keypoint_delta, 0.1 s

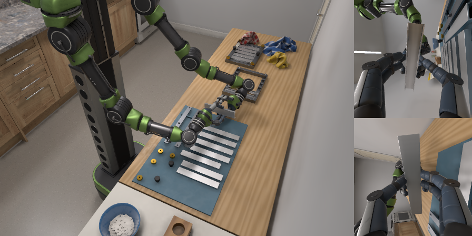R 219 889 970, 76 23 61, 4 92 -39, 27, tips 0 -21 145, 12 22 146, -12 22 147. L 219 916 1031, -76 -23 -61, 3 92 -39, 42, tips 0 30 145, 12 -29 147, -12 -29 147. Base. Camera 1904, 0 69 72, 100 0 0

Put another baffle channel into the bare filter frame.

R500500500500513494499486505t500514496i500486496m500486496 L490497486496492508498501506t500500500i500500500m500500500 B500500500
